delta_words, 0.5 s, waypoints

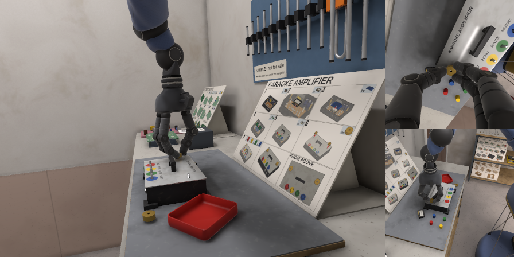R -56 166 676, 0 100 0, -82 0 -57, 11, tips 0 -18 176, 15 16 177, -15 16 177. Base. Camera 252, -1 16 99, 100 7 0

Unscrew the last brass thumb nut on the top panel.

R left 2 down 1 away 1 ccw 56 close 11t500507497i500495498m500496498 B500500500
